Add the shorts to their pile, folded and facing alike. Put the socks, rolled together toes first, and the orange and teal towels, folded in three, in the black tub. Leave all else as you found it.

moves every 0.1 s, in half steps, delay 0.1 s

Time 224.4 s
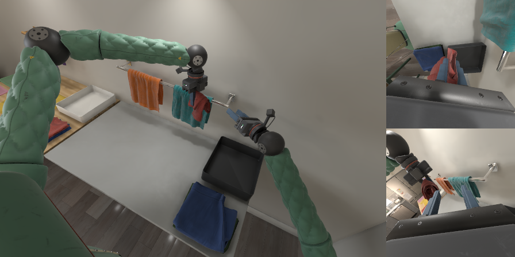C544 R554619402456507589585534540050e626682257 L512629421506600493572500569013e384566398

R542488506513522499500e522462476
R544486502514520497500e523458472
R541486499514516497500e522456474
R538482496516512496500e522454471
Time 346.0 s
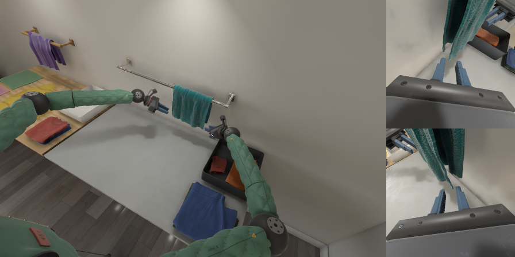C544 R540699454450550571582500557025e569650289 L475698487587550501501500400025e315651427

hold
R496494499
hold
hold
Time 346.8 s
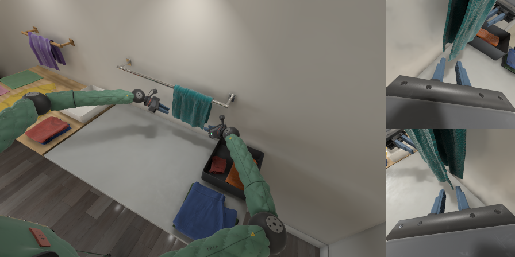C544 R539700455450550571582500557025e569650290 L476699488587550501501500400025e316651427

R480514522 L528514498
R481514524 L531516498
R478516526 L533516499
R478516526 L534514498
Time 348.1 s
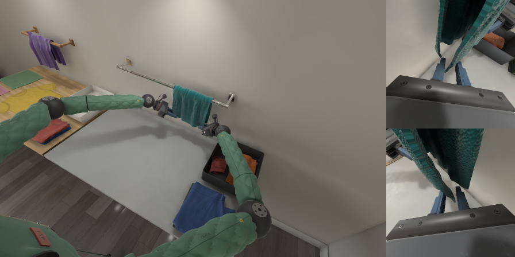C544 R531708467451550572582500557025e563656301 L490707488587550501501500400025e331657427

L499496499500500500490
L497496497501500499490
L496496499501500499496
R496496499
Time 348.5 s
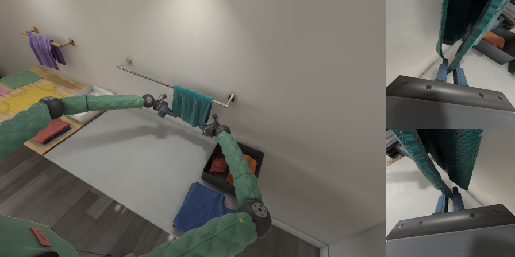C544 R531708467451550571582500557012e563656301 L490707488587550501501500400015e331657427

L499496499
hold
R499496499
R499496499500500500494 L499496499500500500495
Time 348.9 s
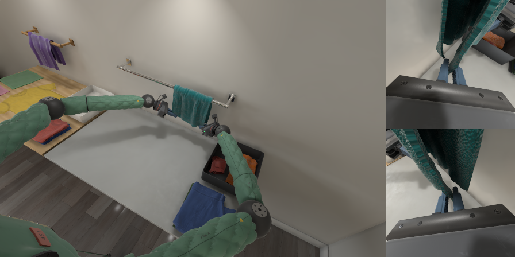C544 R531708467451550572582500557012e562656301 L490707488587550501501500400011e331657427

R499496499500500500494 L497496497500500500495
R499496499500500500494
hold
L499494499
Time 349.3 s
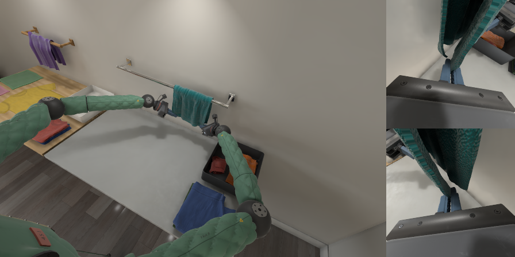C544 R531708467451550571582500557004e562656301 L490707488587550501501500400004e331657427

hold
hold
hold
hold
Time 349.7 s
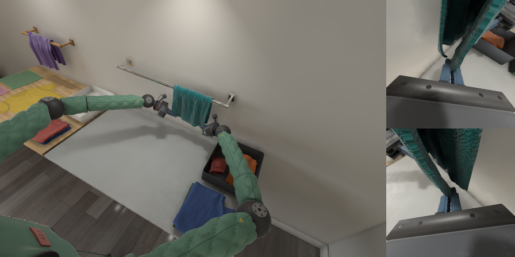C544 R531708467451550571582500557004e562656301 L490707488587550501501500400004e331657427

hold
hold
hold
hold
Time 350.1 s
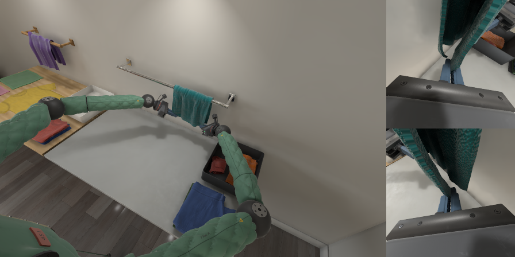C544 R531708467451550571582500557004e562656301 L490707488587550501501500400004e331657427

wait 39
R492494489497502500500 L493496490499498501500
R488492479496502501500 L488494479497496503500
R482488464494504503500e507480496 L481488466494494506500
R477486456491506503500e510476490 L474486456491494505500
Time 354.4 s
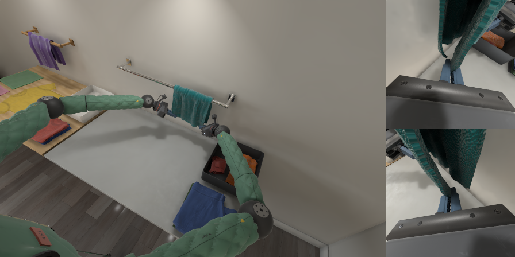C544 R530707465451551571583501556004e564654300 L489707486586550502502499400004e329655428

R476482446489508503500e514466483 L468482450490492507500
R470480440487508504500e515460480 L464482443489492508500e481452507
R471478439486510505500e515454480 L466478441489492508500e483442505
R469476439486510505500e512450486 L467478440487490507500
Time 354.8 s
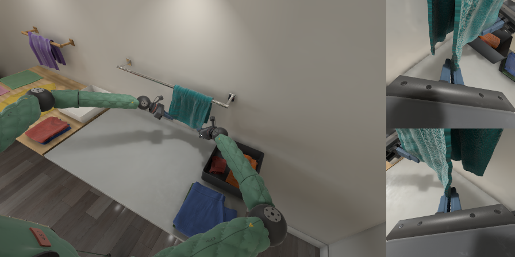C544 R525705454454554570586507551004e569644293 L483704476584555503508492401004e321644429

R469474441486508505500e509450489 L467476443489490508500
R470472443486508505500 L469472444489492508500
R470468443486508505500 L469470444487492510500
R471468444486508505500 L469470444486492508500
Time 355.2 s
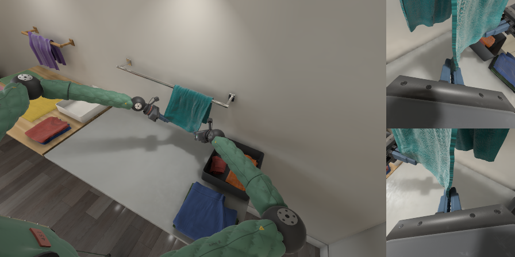C544 R519700442456559568588516544004e572630286 L476700465581559504516485402004e315627429

R473464446483506508500 L470464446484494510500
R473462449481502510500 L471462447483498511500
R474456450479500509500 L473456449480500511500
R475450451479498509500e500476494 L473450451480500511500
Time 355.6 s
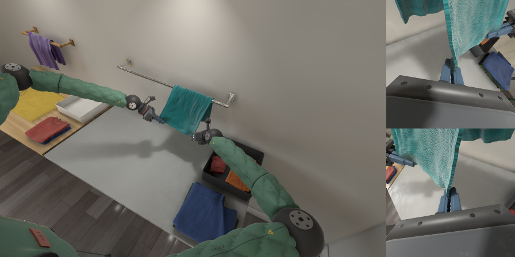C544 R514693431455564562589525538004e574619281 L471694454576565500521475405004e311615428

R474442453481498510500 L473444454480500511500
R473440451480500511500 L474442453480500511500
R474442450480500511500 L474442453479502509500
R477444453480500511500 L474444453479502509500e494490497
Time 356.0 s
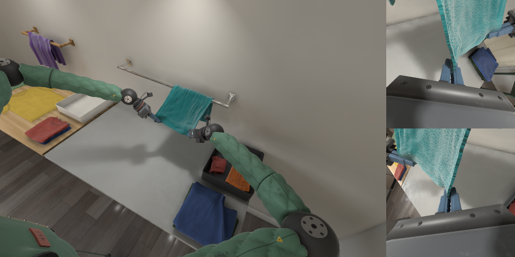C544 R509683421450569553587537534004e575612275 L465683444571570491524464410004e306609426

R475448451480498511500 L471446453480500511500
R474454453480498508500 L473452451481500510500
R471462447481500510500 L471460447481500510500
R470466446483500508500e500484489 L470468446483500508500
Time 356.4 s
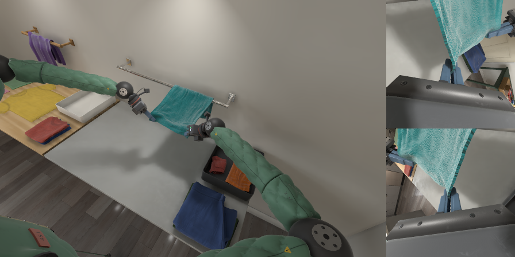C544 R505673412445572543584547528004e575607270 L460673435566572481526453416004e301604424

R471468444487500507500 L471468444487500507500
R470468446489500505500 L470470446489500505500
R469472441487500507500 L469472444489502505500e486490494
R469472441489498505500 L469472441489502505500e489490494
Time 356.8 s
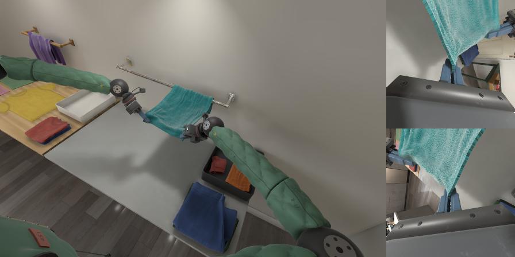C544 R499667401442573536581554523004e576603264 L454667424563573473529446421004e296601422

R467472440489498505500 L469472439489500505500
R469474439489500505500 L467476440489500505500
R466476439489500505500e502494482 L466476439487500507500
R466478436489500505500e502496479 L464476437487500507500
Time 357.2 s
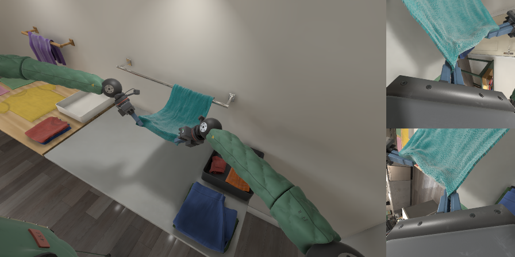C544 R493662389439573530579559518004e577602257 L448662412560573467531441425004e291598419

R466480436487500507500e502496479 L464478437489500505500
R466482436487500507500e500500483 L466482436489500505500
R466482436489498505500e503502477 L464484434489500505500
R464484434489498505500e503504477 L464486434489502505500
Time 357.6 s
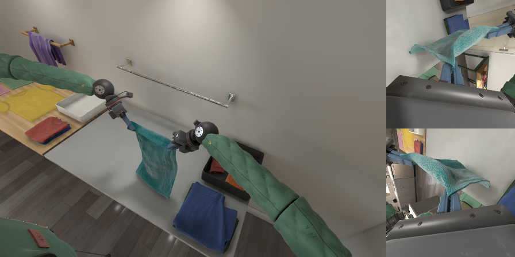C544 R486658375436573524576563513004e577600250 L442658399557573461534437431004e285596417

R467488440490500507500e502506482 L467488440489502505500
R470492446491500505500e500504486 L470492446491500505500
R475496457493500504500 L477496459493500504500
R482496470 L482496470
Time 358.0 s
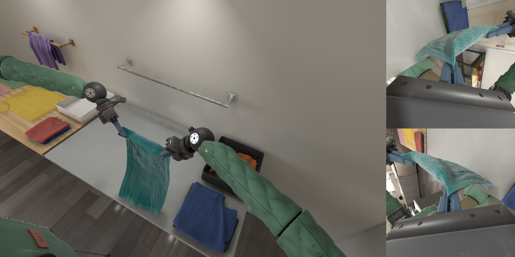C544 R480656363433572518574567508004e578601243 L435656386554572456536433435004e281595415

R490496484497500500500 L490496484
L496498493499500501500
L499498499
hold
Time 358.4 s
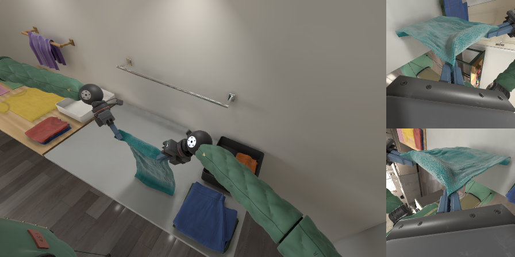C544 R478656359432572517573568507004e578601241 L433655383553572454537432436004e279595414

hold
hold
hold
hold
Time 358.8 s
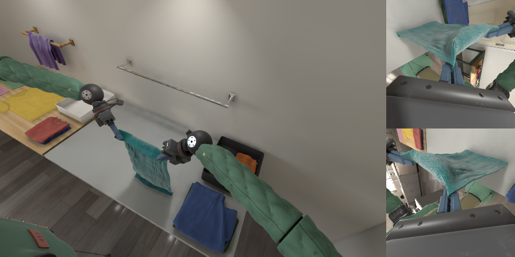C544 R478656359432572517573568507004e578601241 L433655383553572454537432437004e280595414

hold
hold
hold
hold
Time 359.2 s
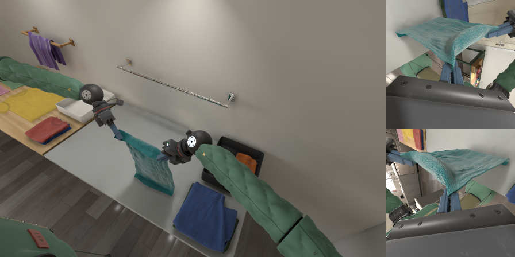C544 R478656359432572517573568507004e578601241 L433655383553572454537432437004e280595414

hold
hold
R497492497 L496492499
R496484499 L493486498
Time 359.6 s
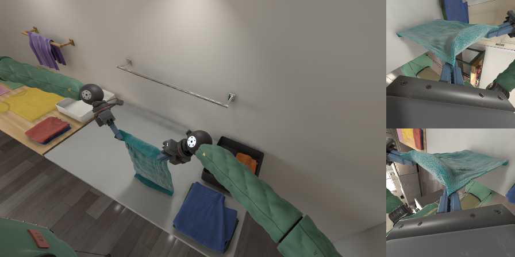C544 R478656359432572517573568507004e578601241 L433655383553572454537432437004e280595414

R493476498 L490476498
R489472500 L489470500
R486468500499498501500 L484468501
R484468501 L480470502500500497500
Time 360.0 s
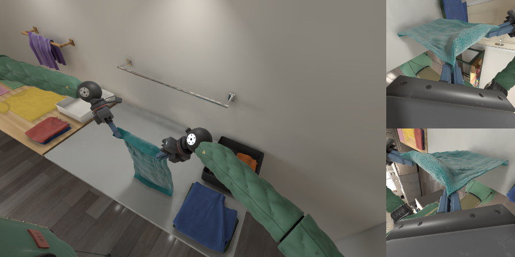C544 R477652359432572517573568507004e577600241 L432652383553572454537432437004e278594413

R482474504 L477476502
R479484504 L476484504e485502493
R476490504 L472490505
R473492504 L470492506
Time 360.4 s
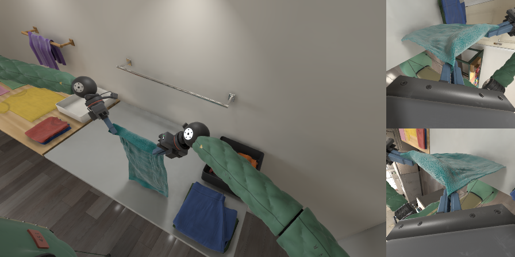C544 R474647360432571516573568507004e577598244 L428647383554571454536432437004e273594410

R469492505e495482532 L466494508
R465492506 L464494509
R463494508 L462494509
R463496508 L462494509
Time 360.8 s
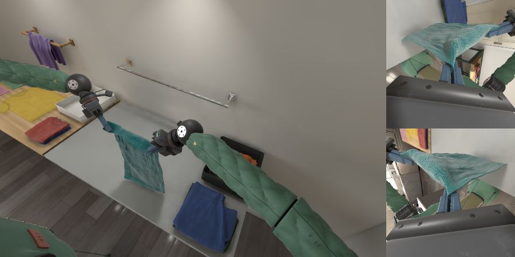C544 R468646362432571516573568507004e576594249 L422646385554571454536432437004e266597407

R466496508 L463496508
R469498508 L466498508
R469498508 L467498509
R469500508 L467498509
